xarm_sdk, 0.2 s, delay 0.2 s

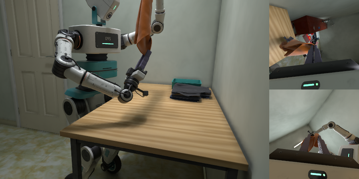R 486 -60 1096, 0 68 74, -84 40 -36, 32. L 456 -11 1426, 26 -83 -50, 15 -48 87, 4. Base. Camera 997 -857 1120, -58 79 -22, 80 59 2
right.set_servo_cartesian([485.7, -59.9, 1096.4, -26.3, 34.7, 49.1])
right.set_gripper_position(214)
left.set_servo_cartesian([456.2, -10.5, 1426.2, 119.8, 0.0, 17.1])
left.set_gripper_position(26)
base.move(0.0, 0.0, 0.0)

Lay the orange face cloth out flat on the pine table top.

right.set_servo_cartesian([485.8, -59.9, 1095.9, -26.3, 34.8, 49.1])
right.set_gripper_position(102)
left.set_servo_cartesian([456.1, -10.6, 1426.3, 119.8, -0.1, 17.0])
left.set_gripper_position(0)
